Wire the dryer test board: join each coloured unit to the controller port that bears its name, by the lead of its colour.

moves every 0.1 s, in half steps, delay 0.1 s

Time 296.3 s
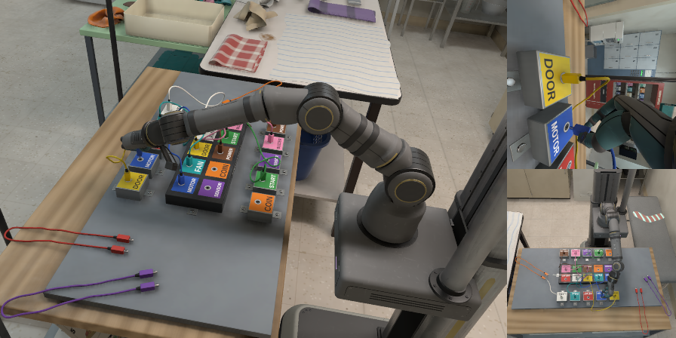C539 R440672474495575566400499493003t514527604i514548605m506538552e543612441

R500510502
R500510502
R500508500
R502506500
hold
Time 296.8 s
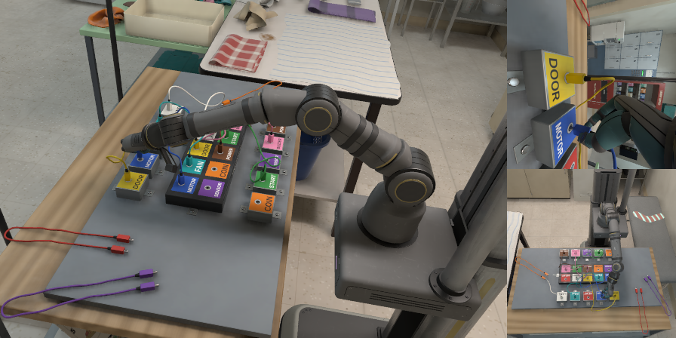C539 R440674474495575566400499493003t513527604i514548605m506538552e543613441

R500504502t501514495i502486494m500500501
Rt502516494i503484493
Rt502519493i503481492
Rt503521491i503479489
Rt503523490i500476487
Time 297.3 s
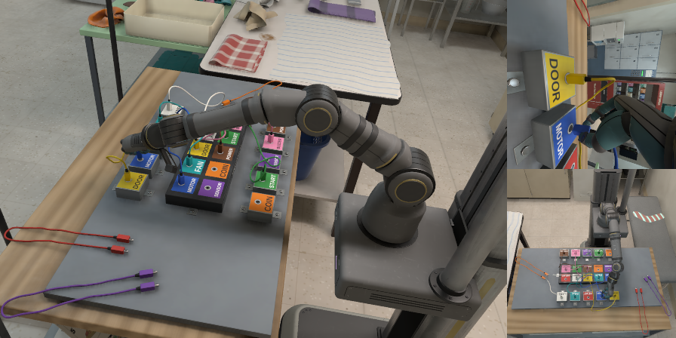C539 R440674474495575566400499493002t513528604i517548606m506538553e543613441

Rt504524489i502475486
Ri504476487
Rt505524489
hold
R503502504
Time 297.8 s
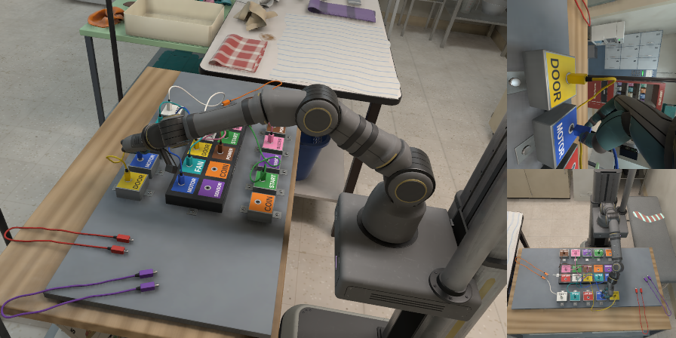C539 R440674474495575566400499493002t512528604i513547605m506538553e543613441

hold
R505502505
hold
hold
hold
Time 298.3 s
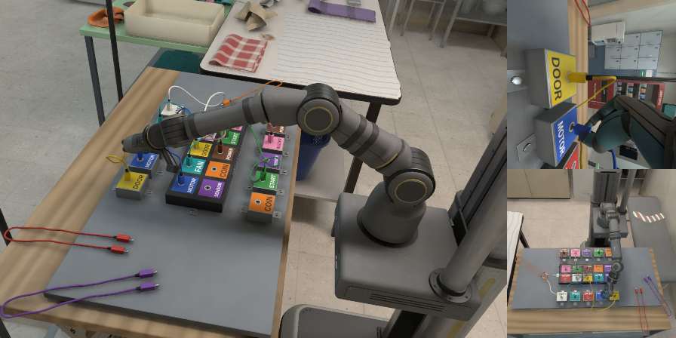C539 R440674474495575566400499493002t514528604i513547605m506538553e543612441

hold
hold
R500502502
hold
hold
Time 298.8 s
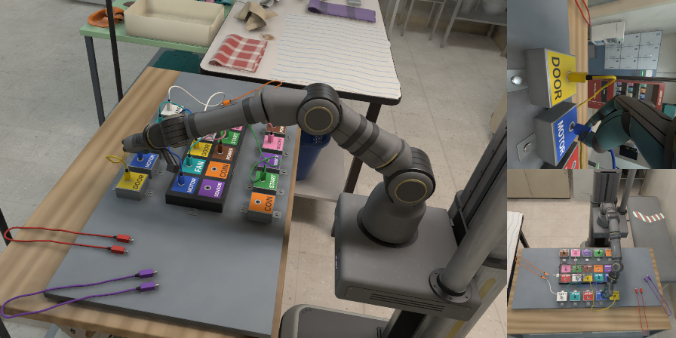C539 R440674474495575566400499493002t514528604i513547605m506538553e543612441

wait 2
R502510502
R502518502t504527487i506473485
R504522501500496498500t503528486i506472484
R504526501500490498500
R504524501500482498500
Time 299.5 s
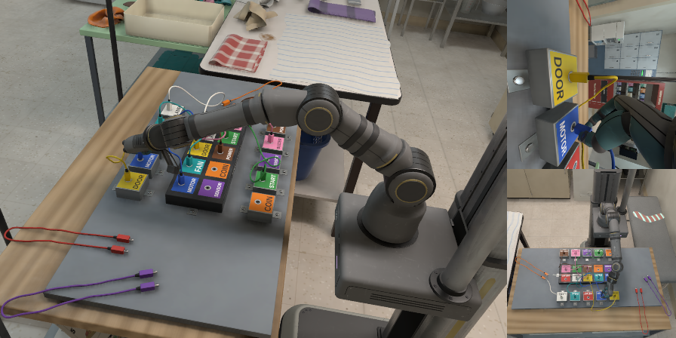C539 R441675474494575566400498493002t514528604i513547605m506538553e543612441

R507524503500476498500
R507524505500470498500
R507522507500464498500
R507522507500462498500
R507522507499462496500t506525488i507470483
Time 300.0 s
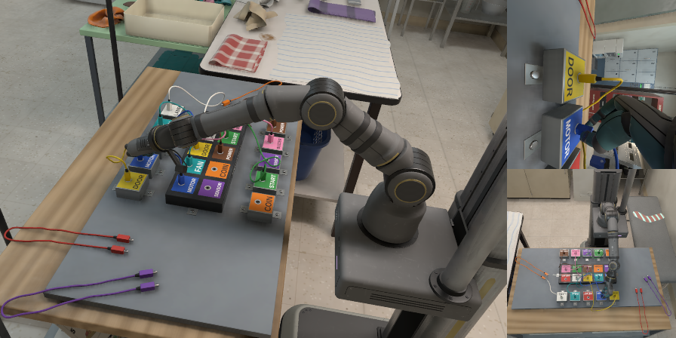C539 R441677474483575564403498476001t512530603i513549606m506538553e545609443

R503512506499472496500t505525488i507469482
R501502506
R499500504
hold
hold
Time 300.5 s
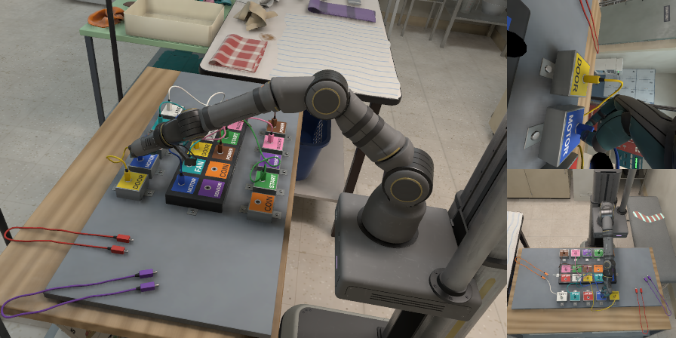C539 R441677474473575561408499460000t513531603i513550606m506538553e548608450

hold
hold
R501500504t501513495i503483493
R501498504t499500500i500499500
Rt500499500i500501500
R500496502t500498500i500501500
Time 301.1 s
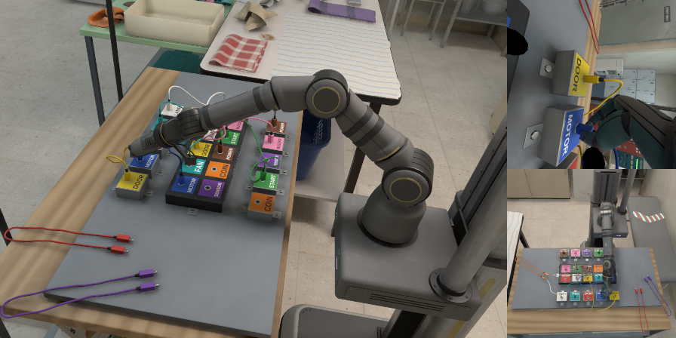C539 R441676474473575560408500460002t513530603i513551606m506538553e548608451

R502490498t500498500i500501500
R505480491t500498500i500502499
R509462480t500493501i500507499m500498503
R515446469t500494501i500507499m500499503
R518436462t500495501i500504500m500499506
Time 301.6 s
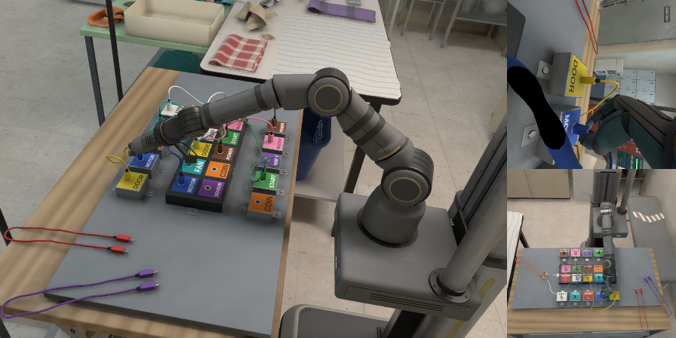C539 R441674473473575560408500460007t513526603i513555605m506537554e549607450

R518438462i499500500m500500505
R512456474i500499500m500500505
Rm500500503
R503492495
Ri500499500m499500501
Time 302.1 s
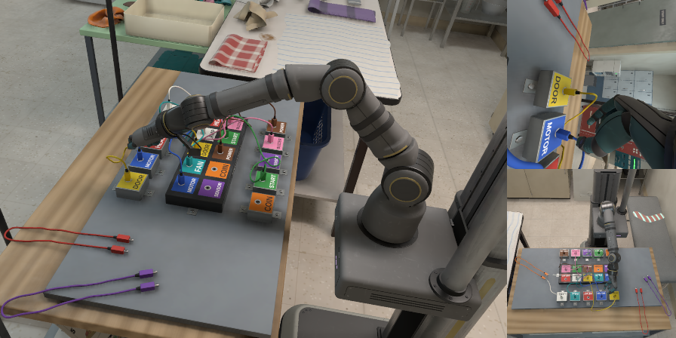C539 R444664467473575560408500460014t513521604i513559605m506536561e554601448

hold
hold
R494472501499498504500t500493500i500506500
R483446497500496510500
R451436484499486527500
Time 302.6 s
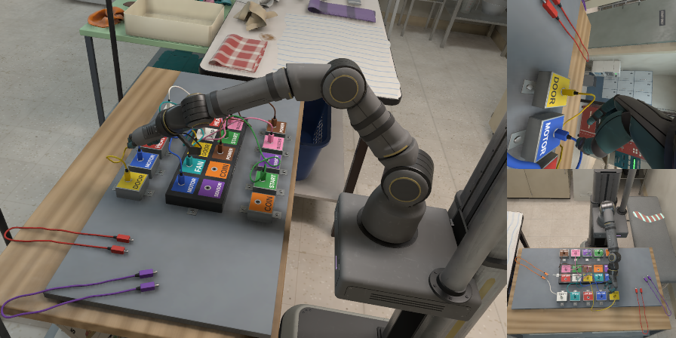C539 R444662467472575560409499459018t513518604i513561605m505536562e554600448

R418446464497474543500
R404466438496458549500
R411478412496446547500e457534442
R435496385496436537500e462534456
R456512366497430527500
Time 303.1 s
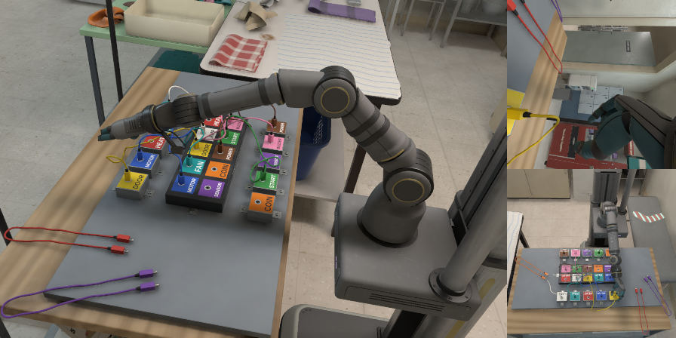C539 R428653456441564548424474440023t512515604i513564605m505536562e550603444

R484536361495428509500
R508560362497428492500
R534574368498430476500
R555580371502434465500
R572572376505436457500
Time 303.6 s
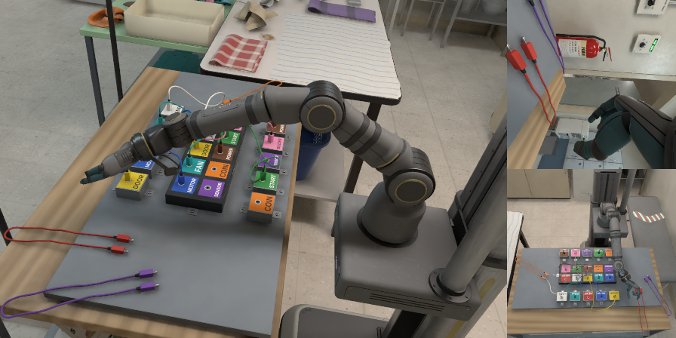C539 R426662427425565513461471412023t512514604i513564605m505536562e544610440

R584562378508438454500
R595548380514440453500
R603536380518440454500
R609524379523442459500
R612514383524442463500
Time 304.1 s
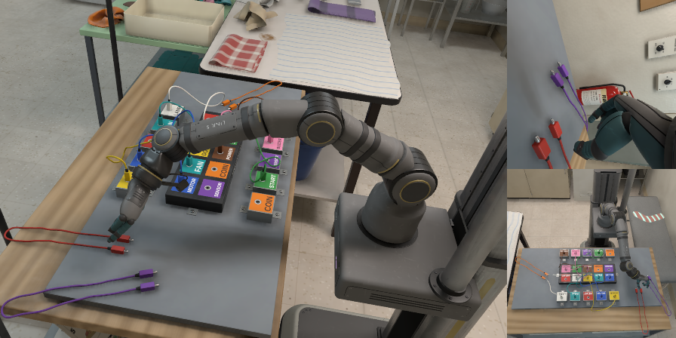C539 R445674402448585491495486401023t512514604i513564605m505536562e542612432

R603504395522448474500
R588498411518454485500
R563506440513468496500
R539514467508482501500
R520518488505492503500
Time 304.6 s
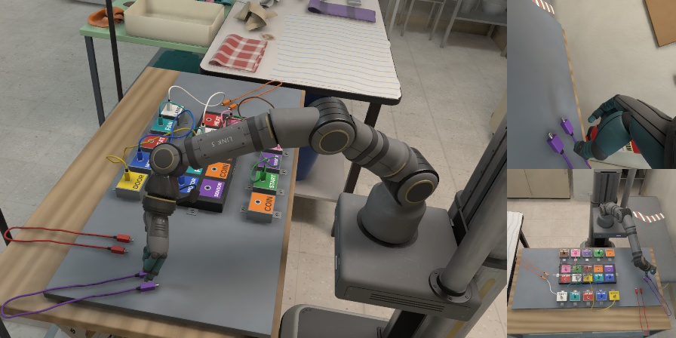C539 R463676383463592490525499403023t512514604i513564605m505536562e545610422

hold
hold
hold
hold
R492518499501500496500t500505500i500495500
R483534497501502492500
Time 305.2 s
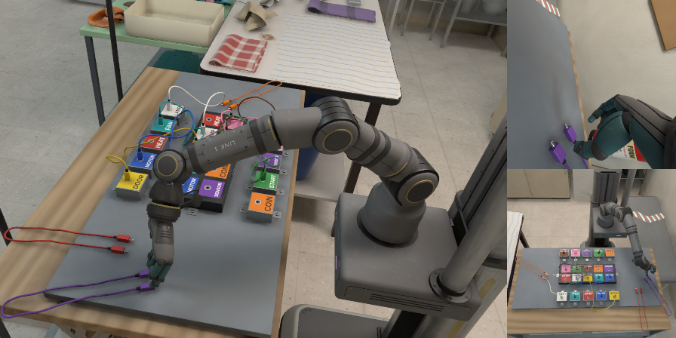C539 R465678382462592490527501404023t512515604i513564605m505536562e546608421

R479546496500502490500t500505500i500495500
R481544495501502492500t500504500i500495500
R487534498t500503500i500495500
R494522499t500503500i500495500
Rt500503500i500495500
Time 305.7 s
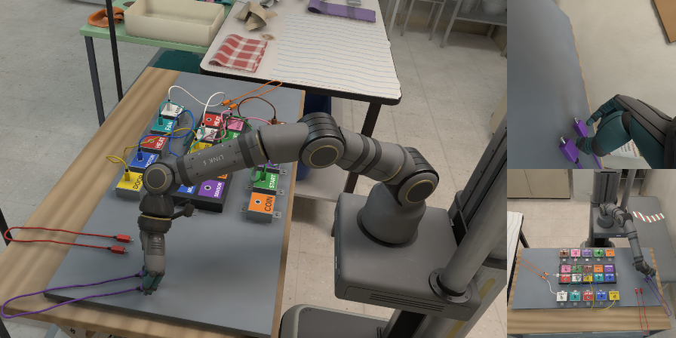C539 R462686381467594491526500404013t513521604i513556605m505536562e541617420

R500504502t500504500i500495500
R500500502i500494500
Rt500504500i500494500
Rt500504500i501494500
Rt499500500i501497500
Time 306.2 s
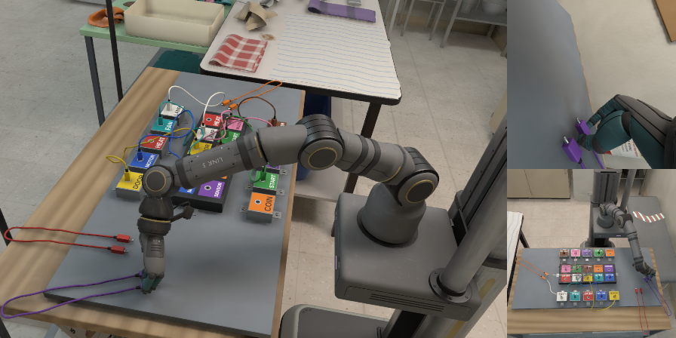C539 R461687381467594491526500404005t513526604i513549606m505536562e541618420

Rt501507498i502491497
Rt502515495i503483493m501500498
R506488499500504500500t502517494i503484492m501500497
R516470497500514500500t501512496i500488494
R529454491500530500500t502509497i496491496m500500497
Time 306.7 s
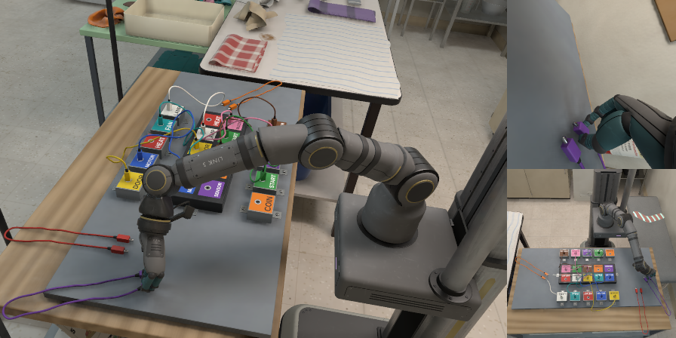C539 R462686381467594491525500403001t511527604i521545605m506536560e541618420

R546446486500550500500t505506499i495493497
R558456482500564500500t506506499i500494498m500500497
R564472481500574500500t503506499i500495499
R566486480500576500500t501505499i500496499m500500498
R564496483500578498500m500501498
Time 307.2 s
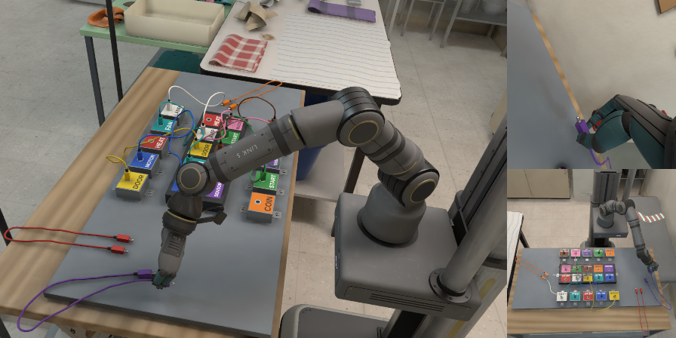C539 R471678378466594504488500401004t515526604i513548606m506536556e554600417

R562500483500576498500t500504499m500501499
R556502484500572498500m500500501
R546514486500560500500i501496499
R533532490500546502500t500504499
R521546494500530502500
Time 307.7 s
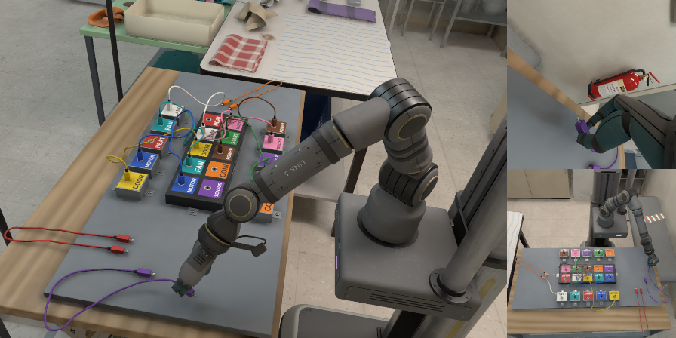C539 R483679375473594519442500418004t514526605i514548606m506537556e570591410

R510548498m500500501
R502538502492506489500
R497522507474502470500
R493508509459500452500e446516540
R490502510449500442500
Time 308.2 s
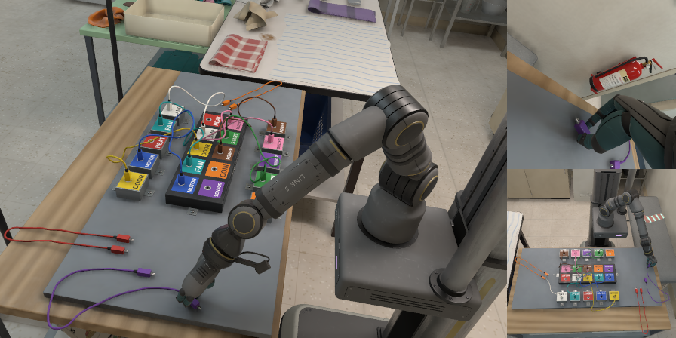C539 R485687374482597516434500424004t514526604i514548606m506537557e568593408

R490502510447498438500
R490504510444498437500
R490504510444500437500
R492506512444500437500
R492508510444500437500
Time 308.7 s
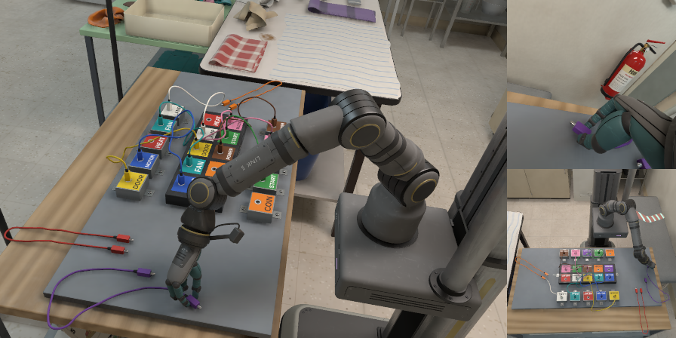C539 R484687374524595480435500424004t514525604i514547606m506537557e555600415

R493510509444500437500
R493510509447500440500
R495510507452500447500
R497508507462500458500
R499506504470500467500
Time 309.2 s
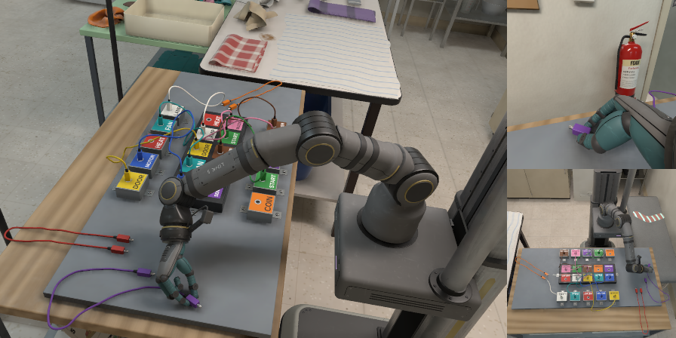C539 R483688375557565450435500424004t514525604i514547606m506537557e541618422

R501504504480500477500
hold
hold
hold
hold
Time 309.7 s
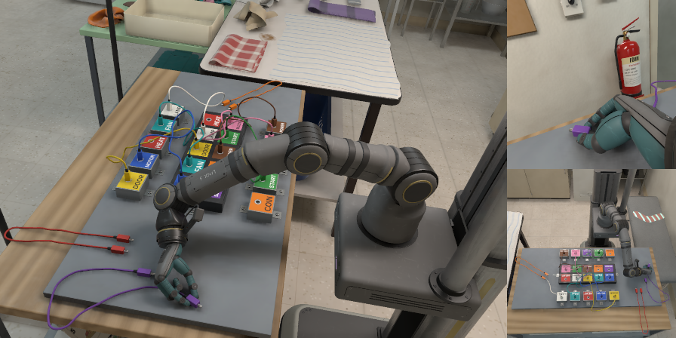C539 R484688375565552444434500424004t514525604i514548606m506537557e537626425

R501472506500498502500t500509498i501492497
R500440514503496504500t501516494i502485493
R502400532510492512500t502522491i504479489m500500498
R505374552518486523500
R506362570527478536500t503523490i505477488m500500498
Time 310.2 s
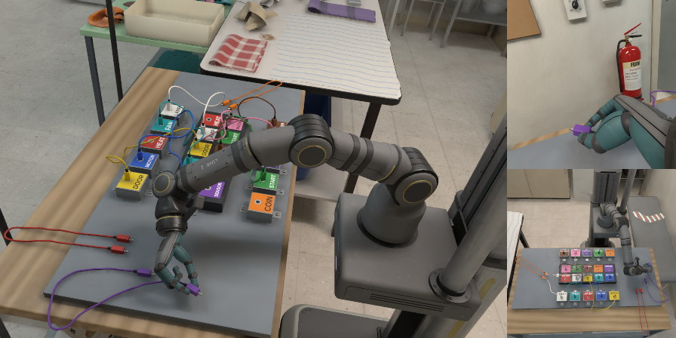C539 R483678378564555447436500423002t514527604i514547605m506537556e538622426

R509364584533474547500t503524489i505476487m500500498
R510382592536470555500
R511404598535468559500m500501498
R511434598531466562500
R511458598529466562500
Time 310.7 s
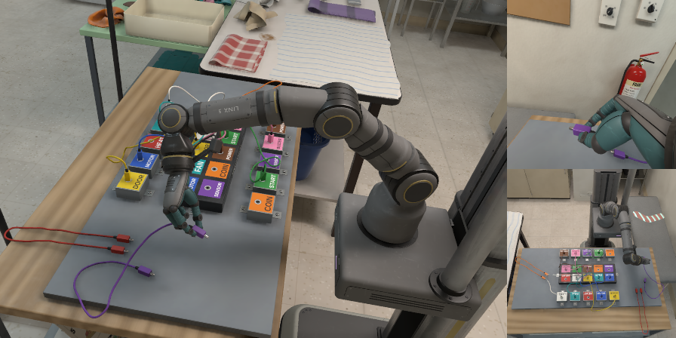C539 R485655396547584473452499412002t514528604i514547605m506538553e548604427

R513478597526466565500
R513490597522466565500
R513496597518466568500
R513498597514466569500
R515500599510466569500
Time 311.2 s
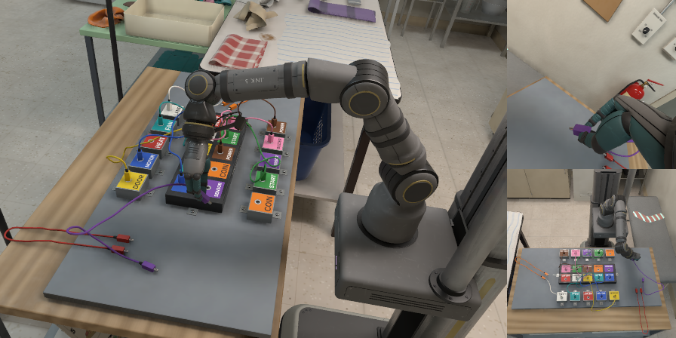C539 R486652416507600494475496403002t514528604i514547605m506538553e560593430

R515500597508466568500
R513502597503466566500
R513502595500466567500
R512504593497466565500
R512508593493468564500
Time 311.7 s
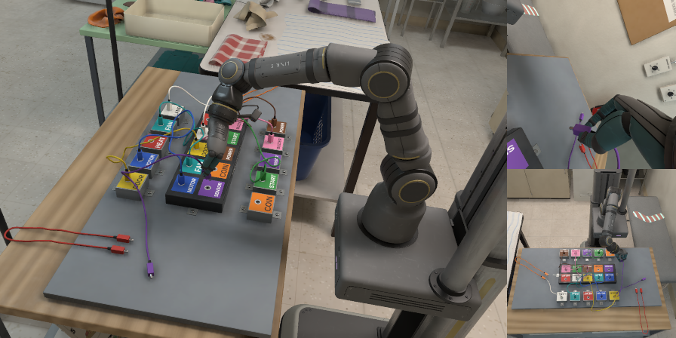C539 R487652435462592493501493400002t514528604i514547605m506538553e570587436

R510528590491468563500
R507550584490472557500
R504576558493480540500t501524490
R502588532
R502584512
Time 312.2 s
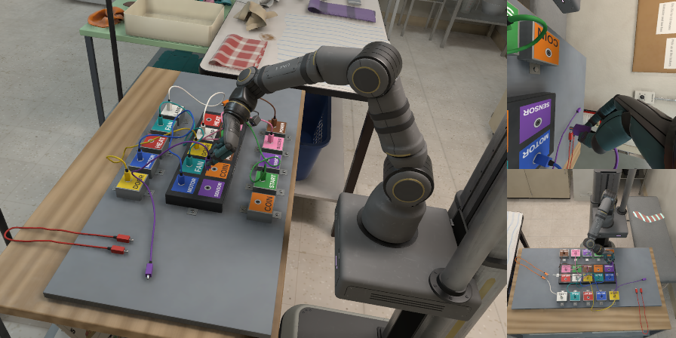C539 R488660450433571478523491403002t513528604i514547605m506538553e567589444

R501568504498498502500
R500542502
hold
hold
hold
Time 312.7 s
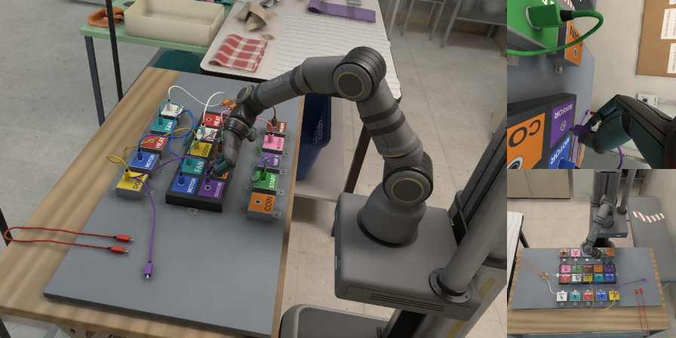C539 R488671451432570477524491403002t513527604i514547605m506538553e561594447

R500500500502500500500
hold
hold
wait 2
R500504500499500494500
R500508500498500488500
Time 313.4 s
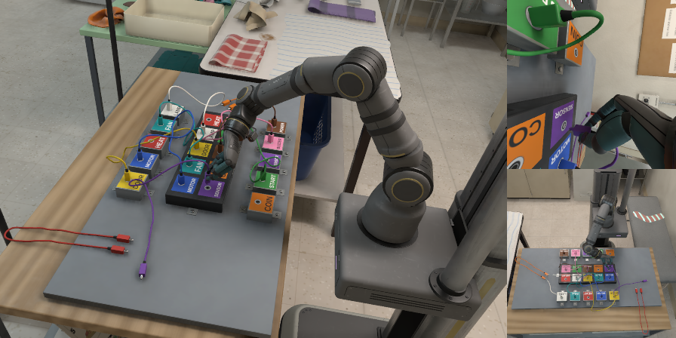C539 R488671451432570477524492403002t513527604i514547605m506538553e561594447

R500510500
R500512500
R500510500
R500510500
R500510502
